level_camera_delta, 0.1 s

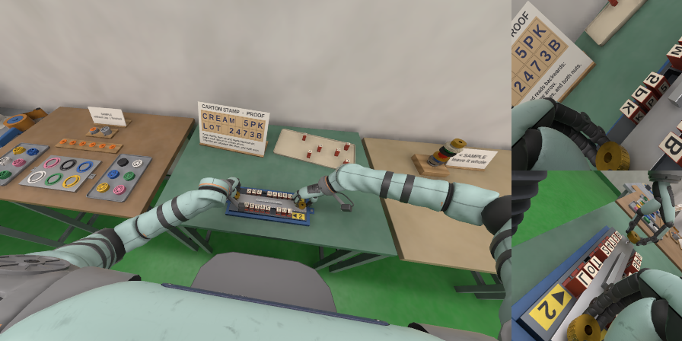R 170 586 275, -3 100 -4, -99 -2 14, 18, tips 12 23 105, 20 55 106, 6 53 105. L -82 572 310, 0 100 1, -23 0 -97, 17, tips 14 -22 105, 21 -54 105, 5 -49 104. Base. Head 8 52. Camera 632, 0 81 59, 100 0 0

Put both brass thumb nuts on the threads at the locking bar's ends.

R500503499500500500485t504523492i498485495m500494498 L500497500500500500485t504479493i497518493m500504498 B500500500 E499500
